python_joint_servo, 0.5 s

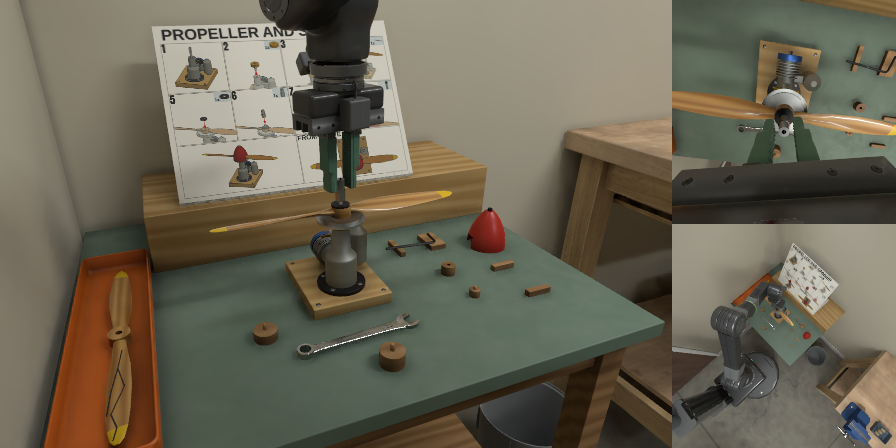R joints -27 44 75 0 62 -167, 585 194 180, 0 0 -100, 24 -97 0, 21. Torso joints 494. Base. Camera 17 411 396, 85 -32 -42, -35 -94 -1
arm.servo_j([-0.470, 0.765, 1.301, -0.001, 1.076, -2.916])
arm.gripper.move(0.021)
torso.move(0.494)
base.move(0.000, 0.000, 0.000)

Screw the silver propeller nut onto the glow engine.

arm.servo_j([-0.470, 0.764, 1.303, -0.001, 1.077, -2.914])
arm.gripper.move(0.000)
